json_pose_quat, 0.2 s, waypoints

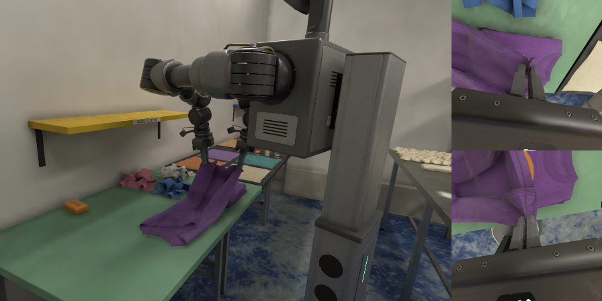R 363 -95 153, 16 6 -98, 36 -93 0, 3. L 509 -32 151, 1 -21 -98, 35 -91 20, 7. Base. Camera -298 740 467, 65 -73 -23, -73 -68 6
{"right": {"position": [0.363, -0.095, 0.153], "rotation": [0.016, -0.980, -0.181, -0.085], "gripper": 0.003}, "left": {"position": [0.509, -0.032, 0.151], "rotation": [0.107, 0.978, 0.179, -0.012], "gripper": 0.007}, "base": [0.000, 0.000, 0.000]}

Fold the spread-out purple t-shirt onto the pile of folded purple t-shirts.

{"right": {"position": [0.382, -0.136, 0.129], "rotation": [0.017, -0.983, -0.160, -0.083], "gripper": 0.005}, "left": {"position": [0.527, -0.069, 0.127], "rotation": [0.124, 0.975, 0.185, -0.008], "gripper": 0.006}, "base": [0.000, 0.000, -0.002]}
